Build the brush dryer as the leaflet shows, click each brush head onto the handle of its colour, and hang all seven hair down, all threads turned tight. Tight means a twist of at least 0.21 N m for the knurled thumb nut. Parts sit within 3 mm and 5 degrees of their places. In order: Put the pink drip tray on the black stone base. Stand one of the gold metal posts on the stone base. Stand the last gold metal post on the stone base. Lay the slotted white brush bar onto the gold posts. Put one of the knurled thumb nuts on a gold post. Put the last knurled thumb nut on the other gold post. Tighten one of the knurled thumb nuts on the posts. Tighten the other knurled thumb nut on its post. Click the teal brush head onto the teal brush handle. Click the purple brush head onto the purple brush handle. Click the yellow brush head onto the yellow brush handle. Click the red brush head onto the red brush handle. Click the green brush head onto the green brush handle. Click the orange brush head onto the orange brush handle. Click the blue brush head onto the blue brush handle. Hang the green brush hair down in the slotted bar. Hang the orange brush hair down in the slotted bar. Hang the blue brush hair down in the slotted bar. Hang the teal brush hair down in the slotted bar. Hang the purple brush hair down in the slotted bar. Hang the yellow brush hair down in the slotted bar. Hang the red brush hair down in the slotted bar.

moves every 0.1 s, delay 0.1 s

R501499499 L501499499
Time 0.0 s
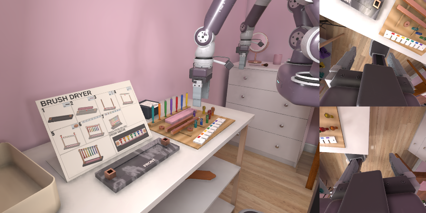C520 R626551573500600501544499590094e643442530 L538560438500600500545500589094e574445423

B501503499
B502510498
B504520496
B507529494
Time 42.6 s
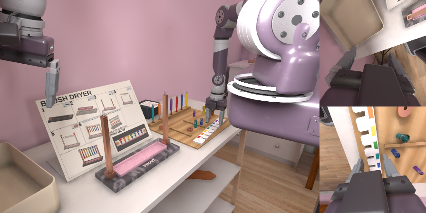C520 R569609498500600501418499557058e573483489 L431529351474597503595525519094e501431344

hold
R501508499
R501516499
R500515500
R500510500
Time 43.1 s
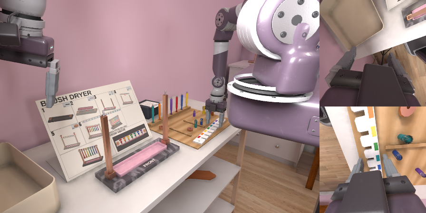C520 R569613498500600500418499557058e573487489 L431529352474597503595525519094e501431344

R500504500
hold
hold
R501499500501500500460
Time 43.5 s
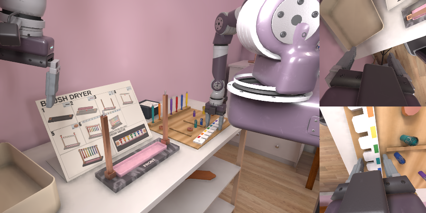C520 R569616498500600500418500557058e573490490 L431529352474597503595525519094e501431344

R501499500500500500460
R501499499500500500460
R501500499500500500490
R501498498500500500490
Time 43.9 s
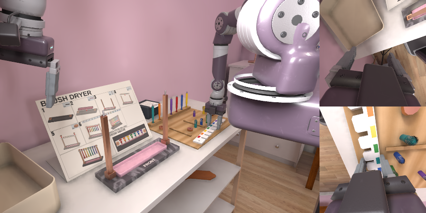C520 R569616499500600501418499557043e573490489 L431529352474597503595525519094e501431344

R501488498500500500490
R499476497
R491466488500501500500
R481459478
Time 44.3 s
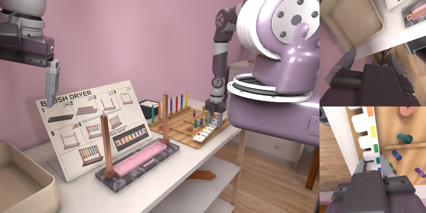C520 R569611499500600501418499557043e573485488 L431529352474597502595525519094e501431344

R472458469499501500500
R467462462499502500500
R465465460
R467467461499501500500
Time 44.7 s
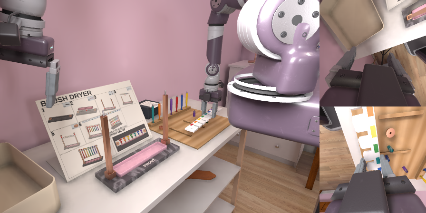C520 R557594487500600502419499559043e563468477 L431529351474597502595525519094e501431344

R476475470
R484484479498501501500
R488489483
R488489485500501501500
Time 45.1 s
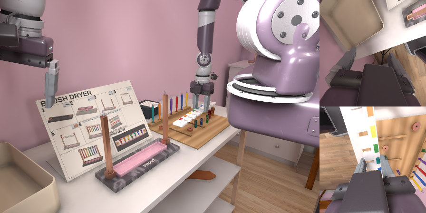C520 R545582475500600501420499560043e552456467 L431529351474597503595525519094e501431344

R489488485500501500500
R482482479
R472474469499501500500e489479466 Le500500500
R464469462499502500500e494477457
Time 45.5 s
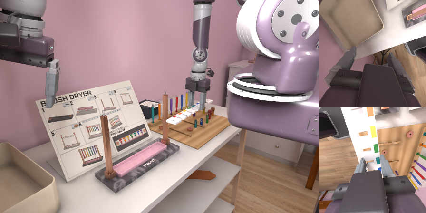C520 R538576468500600502421499561043e547450460 L431529352474597502595525519094e500430344

R460464453498502501500
R461464456498501501500
R463469461498501501500
R465472466498502501500
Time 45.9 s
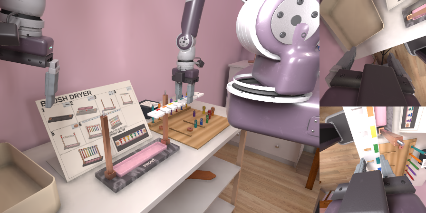C520 R521562451500600502423499564043e545440440 L431529351474597503595525519094e501432344

R469475470
R474479475499501500500
R478482478
R481485481499501501500
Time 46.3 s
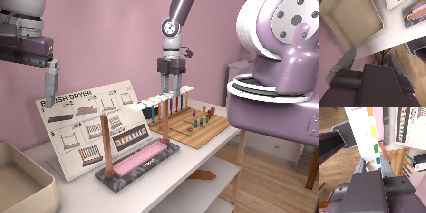C520 R508552437499600501424499565043e546436429 L431529351474597503595525519094e501432344

R486488486
R490491490
R494494493
R497497496
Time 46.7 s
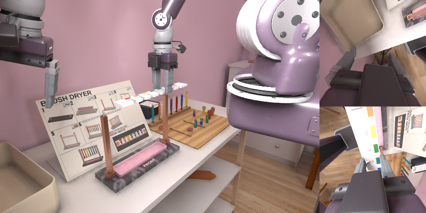C520 R500546430499600500425499566043e546436424 L431529351474597503595525519094e501432344

R499498499
hold
hold
R502499500
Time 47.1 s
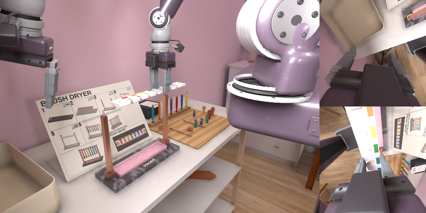C520 R500546429499600500425499566043e545436424 L431529351474597503595525519094e501432344

hold
hold
R502499501
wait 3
R496500501
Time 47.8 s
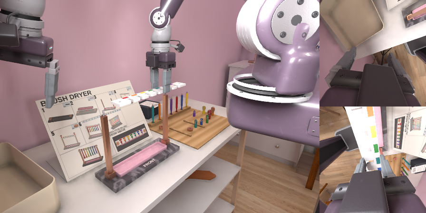C520 R500546429499600500425499566043e545436424 L431529351474597503595525519094e501432344

R489501502
R482502504
R478502505
R479503505
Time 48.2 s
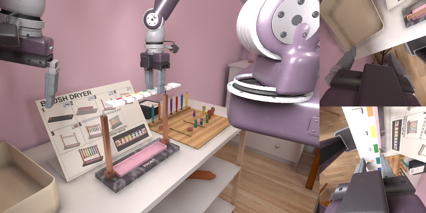C520 R494547430499600500425500566043e543439425 L431529351474597503595525519094e501432344

R482504505
R489506503
R496507501
R500505500
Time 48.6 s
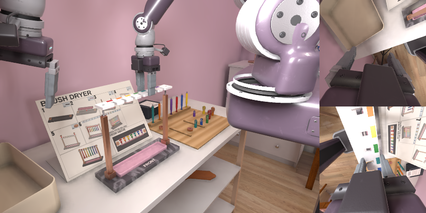C520 R486549432499600500425499566043e538444426 L431529351474597503595525519094e501432344

hold
hold
hold
R501502500501501501500
R500505500
